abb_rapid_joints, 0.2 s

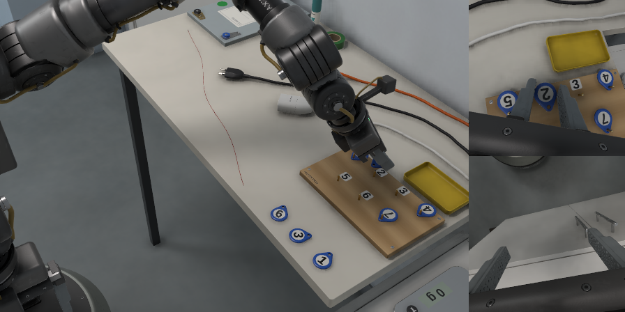R joints 131 -17 -122 76 -53 48 -172, 504 85 118, 0 0 -100, 0 100 0, 110. L joints -32 122 2 88 -52 -9 -7, 484 759 56, 25 56 -79, 91 -41 0, 31. Torso joints 605. Camera 954 127 755, -61 39 -69, 54 84 -1
T_ROB_R: MoveAbsJ [130.7,-17.1,-122.5,76.0,-53.2,47.9,-172.2], vmax, fine, tool0;
T_ROB_R: g_MoveTo 110.0;
T_ROB_L: MoveAbsJ [-32.0,122.4,2.2,87.6,-51.8,-9.0,-7.4], vmax, fine, tool0;
T_ROB_L: g_MoveTo 30.9;
Set_torso [604.9];

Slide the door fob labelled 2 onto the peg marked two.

T_ROB_L: MoveAbsJ [-33.5,122.0,2.5,86.6,-50.6,-9.3,-7.7], vmax, fine, tool0;
T_ROB_L: g_MoveTo 0.0;
